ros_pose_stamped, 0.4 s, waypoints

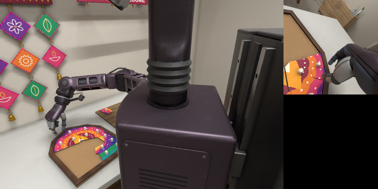R 531 -248 829, 1 4 -100, 18 98 4, 15, tips 13 20 105, 13 58 105, 6 37 62, -8 34 55, -18 33 50. Base. Camera 29 247 1255, 23 -88 -40, -97 -24 -3
pose: {position: {x: 0.5315, y: -0.2476, z: 0.8288}, orientation: {x: 0.093, y: 0.996, z: 0.020, w: 0.002}}
gripper: {position: 0.0146}
thumb: {thumb_x: 0.0126, thumb_y: 0.0203, thumb_z: 0.1046}
index: {index_x: 0.0131, index_y: 0.0580, index_z: 0.1054}
middle: {middle_x: 0.0055, middle_y: 0.0369, middle_z: 0.0618}
ring: {ring_x: -0.0082, ring_y: 0.0336, ring_z: 0.0551}
little: {little_x: -0.0184, little_y: 0.0329, little_z: 0.0495}
base: {forward: 0.0000, left: 0.0000, turn_left: 0.000}

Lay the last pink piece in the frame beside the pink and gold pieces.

pose: {position: {x: 0.4980, y: -0.3581, z: 0.8292}, orientation: {x: 0.304, y: 0.952, z: 0.021, w: 0.005}}
thumb: {thumb_x: 0.0127, thumb_y: 0.0200, thumb_z: 0.1047}
index: {index_x: 0.0130, index_y: 0.0581, index_z: 0.1054}
middle: {middle_x: 0.0055, middle_y: 0.0369, middle_z: 0.0612}
little: {little_x: -0.0182, little_y: 0.0329, little_z: 0.0496}
base: {forward: -0.0001, left: -0.0001, turn_left: 0.000}
